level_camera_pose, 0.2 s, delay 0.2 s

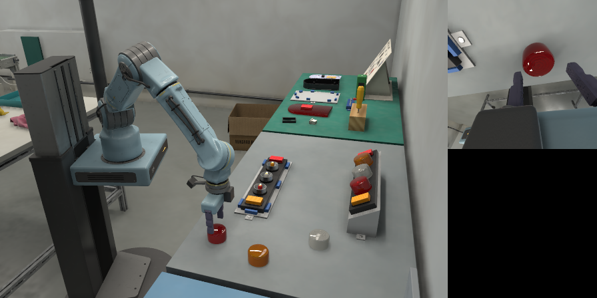R -39 657 951, 1 100 0, -34 0 -94, 66. Base. Camera 719, -2 42 91, 100 4 0
R490664488501600500466500406066 B500500500

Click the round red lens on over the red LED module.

R490668488500600500466500406066
